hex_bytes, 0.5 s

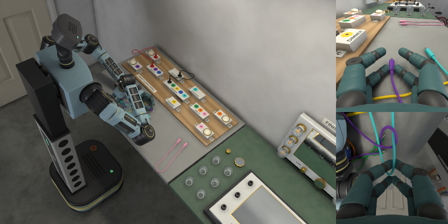R -196 1415 1191, -32 92 22, -57 0 -82, 0, tips 19 -2 131, 19 7 133, -19 4 132, -19 -5 132. L -2 1473 1184, 74 26 -61, -64 0 -77, 21, tips 19 19 131, 19 -18 131, -19 -12 129, -19 11 129. Base. Camera 1500, 6 79 61, 100 -7 0

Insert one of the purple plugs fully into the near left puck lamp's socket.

72F8183367A16BA719FFF800800800800800800800800800800800800800800800800800800CEA800800800800800800800800800800800800800800800
